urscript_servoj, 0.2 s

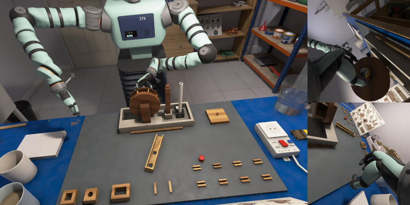R joints 96 83 -115 108 97 -20 12, 499 -300 150, 0 0 -100, 82 57 0, 21, tips 13 16 91, 14 62 91, 5 37 62. L joints 68 32 -110 129 -4 -106 59, 373 4 129, 97 9 -24, -9 100 -1, 21, tips 14 -16 91, 14 -63 92, 5 -36 62. Torso joints 252. Base. Camera 1053 46 650, -75 0 -66, 7 100 -7
servoj([1.6775, 1.4563, -2.0088, 1.8763, 1.6910, -0.3543, 0.2063]) # right
rq_move(189) # right
set_thumb([0.013, 0.016, 0.091]) # right
set_index([0.014, 0.062, 0.091]) # right
set_middle([0.005, 0.037, 0.062]) # right
servoj([1.1929, 0.5605, -1.9250, 2.2435, -0.0650, -1.8442, 1.0280]) # left
rq_move(188) # left
set_thumb([0.014, -0.016, 0.091]) # left
set_index([0.014, -0.063, 0.092]) # left
set_middle([0.005, -0.036, 0.062]) # left
set_torso([0.252])
set_base([0.000, 0.000, 0.0000])

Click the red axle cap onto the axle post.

servoj([1.6775, 1.4561, -2.0081, 1.8750, 1.6943, -0.3551, 0.2037]) # right
rq_move(188) # right
servoj([1.1854, 0.5472, -1.9352, 2.2540, -0.0574, -1.8805, 1.0361]) # left
rq_move(187) # left
set_thumb([0.013, -0.016, 0.091]) # left
set_middle([0.005, -0.037, 0.062]) # left
